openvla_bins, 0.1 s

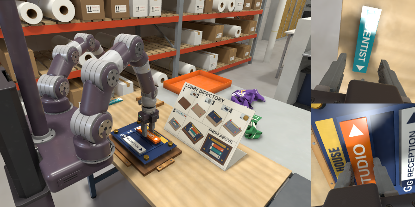R -39 146 1068, -4 90 43, -76 25 -60, 37. L -321 -68 1466, -2 88 47, 67 36 -65, 60. Base. Camera 714, 2 -88 -47

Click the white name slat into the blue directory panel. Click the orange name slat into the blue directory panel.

128 131 130 127 128 129 73 129 136 134 128 128 127 163 128 128 128
